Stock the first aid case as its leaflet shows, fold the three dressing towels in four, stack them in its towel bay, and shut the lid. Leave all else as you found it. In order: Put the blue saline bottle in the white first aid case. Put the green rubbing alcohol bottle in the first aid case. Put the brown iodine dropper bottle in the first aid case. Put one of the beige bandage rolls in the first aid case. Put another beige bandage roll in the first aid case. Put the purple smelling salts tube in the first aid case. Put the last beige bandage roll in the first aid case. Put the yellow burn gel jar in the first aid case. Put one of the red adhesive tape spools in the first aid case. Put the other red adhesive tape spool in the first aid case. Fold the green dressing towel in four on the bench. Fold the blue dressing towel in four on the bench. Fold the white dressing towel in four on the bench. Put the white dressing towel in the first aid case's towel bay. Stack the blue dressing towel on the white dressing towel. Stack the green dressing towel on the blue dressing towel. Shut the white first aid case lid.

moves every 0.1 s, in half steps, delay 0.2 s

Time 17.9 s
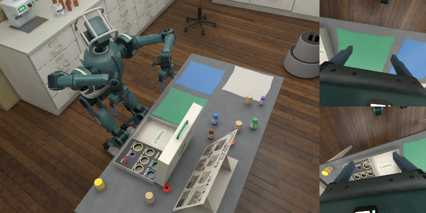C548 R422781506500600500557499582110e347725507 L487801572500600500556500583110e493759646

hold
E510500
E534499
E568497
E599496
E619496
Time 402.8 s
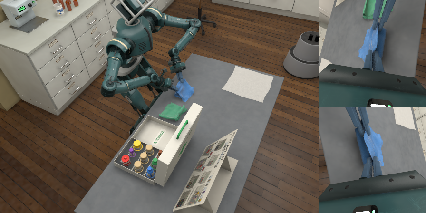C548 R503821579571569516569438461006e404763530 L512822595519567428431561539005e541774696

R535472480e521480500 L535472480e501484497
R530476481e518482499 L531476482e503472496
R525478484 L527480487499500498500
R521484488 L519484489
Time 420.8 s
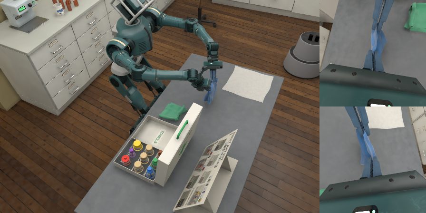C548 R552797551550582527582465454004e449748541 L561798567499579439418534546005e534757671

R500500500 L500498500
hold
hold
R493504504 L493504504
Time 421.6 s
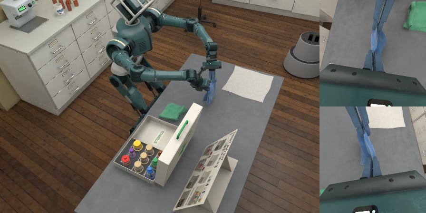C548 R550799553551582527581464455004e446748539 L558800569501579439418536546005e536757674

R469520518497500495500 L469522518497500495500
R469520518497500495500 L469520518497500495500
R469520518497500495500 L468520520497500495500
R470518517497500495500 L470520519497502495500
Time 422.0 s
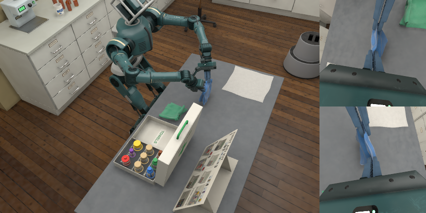C548 R543804557554580525580460456004e438748536 L551804572504578437420540544005e539757681

R470518517497502495500 L470518517498502497500
R470520517 L470520517498500497500
R470518517498500497500e476490495 L470518517498500497500
R472516516497500495500e479492496 L472518516498500497500
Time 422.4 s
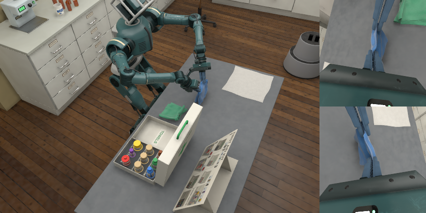C548 R536808561557578523578456456004e432748533 L544809576506576435422544544005e541757686

R472516516497500495500e479498496 L472516516498500497500e505494513
R472518516498500497500 L470518517498500497500
R471518518498500497500 L470518517497500495500
R470518517498500497500 L472518516497500495500
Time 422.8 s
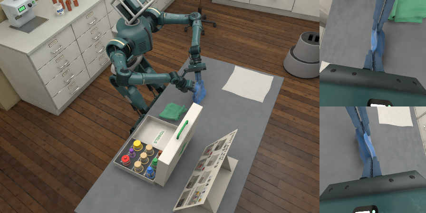C548 R529812564560577522577452457004e427747532 L538812580509575434423547543005e541757690

R472516516498500497500 L473516517498500497500
R474516515498500497500 L473518517498500497500
R474516515497500495500 L474516515498500497500
R474516515 L474516515500500496500
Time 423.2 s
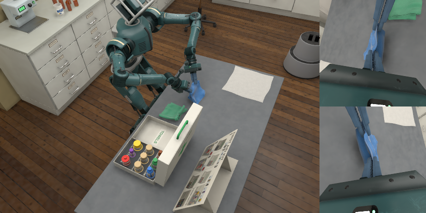C548 R524815568562576521575450458004e424747532 L532816583511573433424550542005e542758692

R474516515498500497500 L474516515500500496500
R474516515495502496500 L476516514498500497500
R475516512 L476516514497500495500
R475516512498500497500 L474516515497500495500
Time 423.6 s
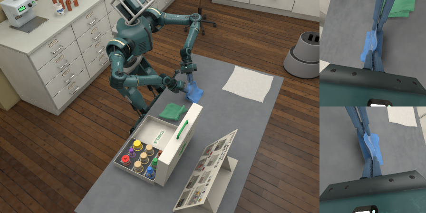C548 R518819571564574520574447459004e420749531 L526819586513572432426553542005e542762693

R474516515497500495500 L474514515498500497500
R476516514 L474516515498500497500e500512504
R475514512498500497500 L477516515498500497500
R476514511498500497500 L477514513498500497500
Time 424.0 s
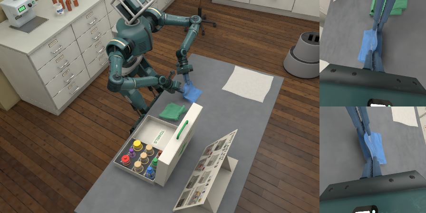C548 R512822574567572518572444459004e415754530 L521823590515570430428556541005e542767695

R481514511498500497500 L481512511
R480514509 L481512511499500498500
R480512509498500497500 L482512513498500497500
R481512511 L482512513
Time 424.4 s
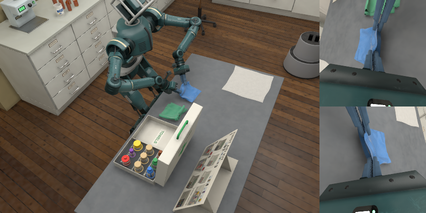C548 R507826577568571518571441460004e410759529 L515826593517569429429558540005e542771695

R481512511496502497500 L481512511499498498500
R480510509e488506500 L481512511498498497500
R480510509498500497500 L481510511498500497500
R484510509 L485508511
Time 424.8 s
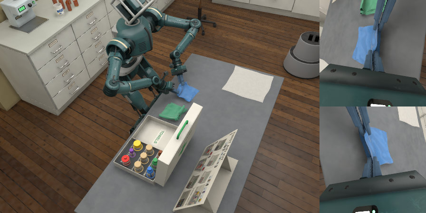C548 R503828579570570516569439461004e408762529 L511828595519567429430560539005e541774696

R486508508 L485508511
R485506506e485514502 L486506508
R487504505e485514502 L488506507
R489504504e489508501 L490504506
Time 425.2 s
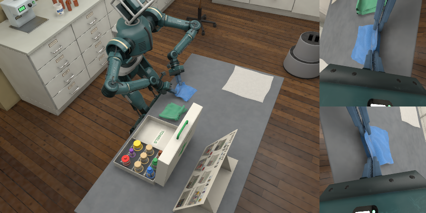C548 R499830582571569516569438461004e405764530 L507830597519567428431561538005e540778696

R493502504e494506501 L492502507
R497502502
hold
R499500498
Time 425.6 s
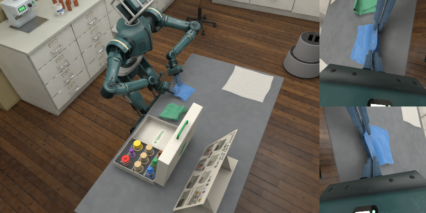C548 R497831583571569516569438461004e403766530 L506831598519567428431561538005e540779696

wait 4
R499500498500500500509
hold
R502498499500502500510 L502500499500500500504
R503498498498502501504 L502498499
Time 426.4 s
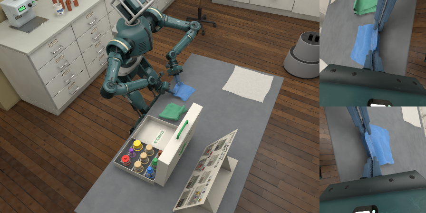C548 R497831583571569516569438461005e403766530 L506831598519567428431561538005e540779696

L502498499500500500508
R502498499500498500497 L502498499
R502496499500500500511 L502498499500500500506
R503498498500500500500 L502496499
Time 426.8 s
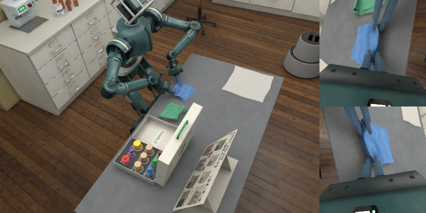C548 R498830582571569515569438461009e403766530 L506831598519567428431561538013e540779696

R503498501500500500514 L503498498
R502498499
L502498499
L500498500
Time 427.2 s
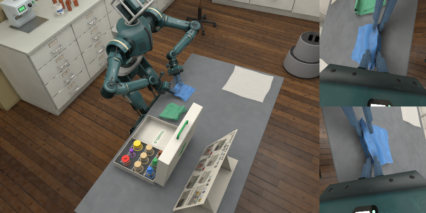C548 R498830582571569515569438461010e403765530 L507830598519567428431561538019e540778696

L500500500500500500503
hold
hold
hold
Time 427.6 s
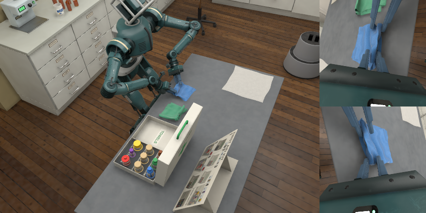C548 R498830582571569515569438461023e403765530 L507830598519567428431561538021e540778696

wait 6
R496498500 L496498505
R489494501 L493496508
R483492503 L491494512
R480490502 L488492516e502492503
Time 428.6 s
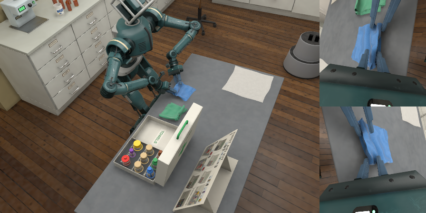C548 R497829582571569515569438461023e402765530 L506830598519567428431561538022e540778696

R479488503 L487488519
R479486503 L488484520
R477478499 L489478522
R477470497 L491470521
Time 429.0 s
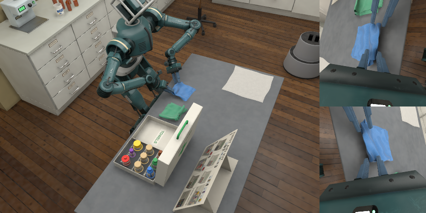C548 R493827582571569515569438461023e397764530 L503827602519567428431561538022e541777698

R486462492503502501500 L499464519501498502500
R497460486505504504506 L512460516501494506506
R512466480509510511500 L526466510503486514500
R525474475514518517506 L538472506505478520506
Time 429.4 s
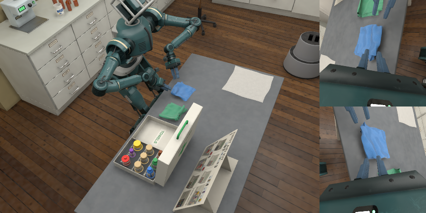C548 R489819581570570515569440459028e390761532 L503819607519567429429560537028e542772702

R531480473515520519500e537474493 L543476503505476525500e502476520
R531480473515520519505 L543478503505476525505e502472515
R533478472515520519500 L545478502505474525500
R533478472514520517503 L544478501504474523503
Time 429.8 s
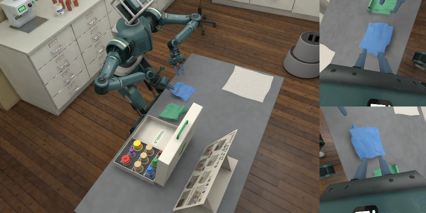C548 R495814575562578514569455444039e397757530 L512814608519573435414545525039e543766706

R535476473514522517500 L544478501503474521500
R535478476514524517500 L547480501505472520500
R537476477512526516500 L547482499504472519500
R537474477509526516504e552472503 L549482498504470519504
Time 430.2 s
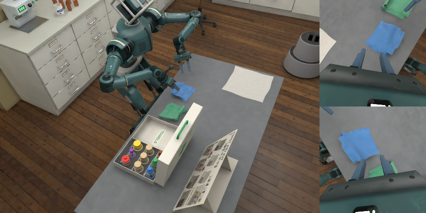C548 R503809569553584513563471428042e406753530 L523809608519579441404528507042e543764709

R537474479509526516500 L549482498504470516500
R538474478510526517500 L549482498504470516500
R538476478510526517500 L547484499503470517500
R537474479510526517503 L546482497503470517503
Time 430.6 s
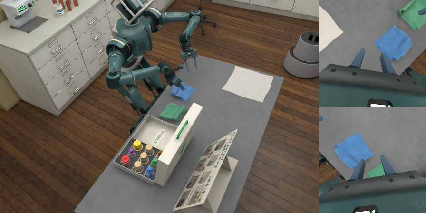C548 R512803564543590509550485415046e418747531 L534805608521583448402515485046e543761708

R535474480509526516500 L546482497504470516500
R533476481509524516500 L545484498504474516500
R528480484507520512500 L534488499502478512500
R522486490505514509500 L525490500500484509500
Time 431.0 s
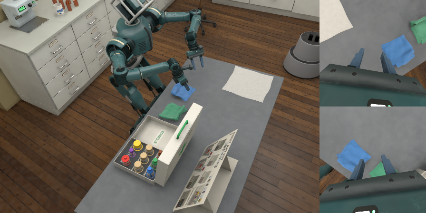C548 R518798560534594508535495407049e426744532 L543802607521587455406505466049e543760706

R510494494 L513494499500492504500
R503498498501502502500
hold
hold
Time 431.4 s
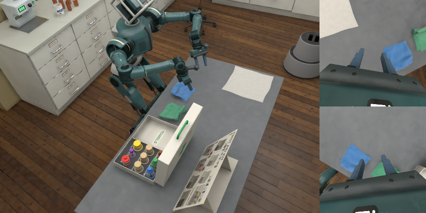C548 R522795558529595508527500404049e432743535 L547800607520588457410500457049e543759705

hold
B501503500
B502509500
B503516500
B504521500
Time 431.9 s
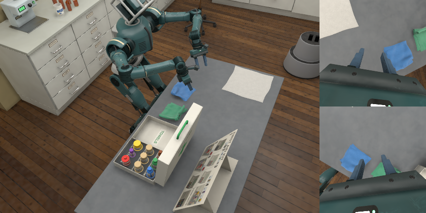C548 R523795558529595508527500404049e433743535 L548800607520588457410500457049e544759705

B505526500
B506530500
B506532500
B507534500
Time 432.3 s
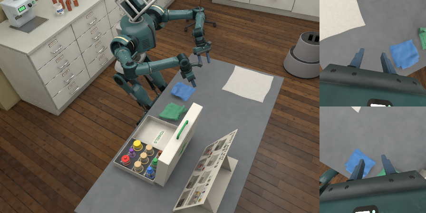C548 R531795568529595508527500404049e441743545 L556800617520588457410500457049e552759715

B507534500
B507532500
B506529500
B505526500
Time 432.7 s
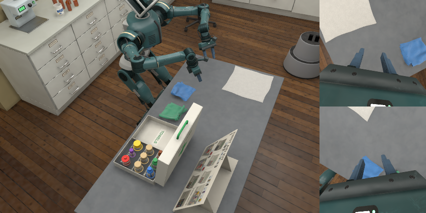C548 R540795578529595508527500404049e449743553 L565800627520588457410500457049e559759724

B504522500
B503517500
B502511500
hold
